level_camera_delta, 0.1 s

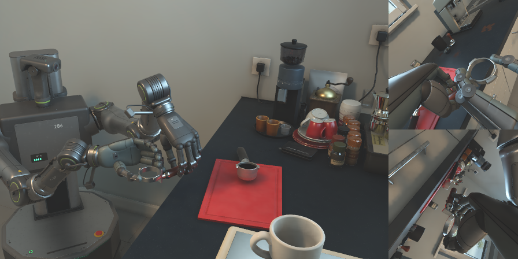R -113 556 895, 68 -2 -74, 73 -8 68, 58, tips 17 18 148, 25 98 149, 5 88 148, -15 91 145, -33 94 130. L -34 578 955, 9 100 2, -64 4 77, 20, tips 17 -37 148, 25 -74 149, 5 -74 149, -15 -73 144, -32 -71 130. Camera 657, 1 43 90, 100 -2 0

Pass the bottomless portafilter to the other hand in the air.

R501500501500500500482t505542488i499469494m500493498r500496500l500496500 L499499499500500500485t500462484i499522491m500511496r501507498l500500500
